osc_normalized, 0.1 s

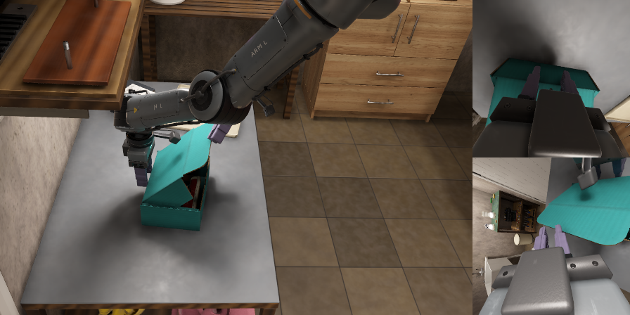R 211 16 246, 51 63 -59, 26 -76 -59, 18. L 396 -24 79, -3 0 -100, -18 -98 1, 44. Base. Camera 314 908 964, -13 -74 -66, -99 11 8

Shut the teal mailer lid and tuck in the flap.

[-0.025, 0.008, -0.067, -0.060, -0.085, -0.029, 0.58, 0.000, 0.000, 0.000, 0.000, 0.000, 0.000, 0.07, 0.000, 0.000, 0.000]
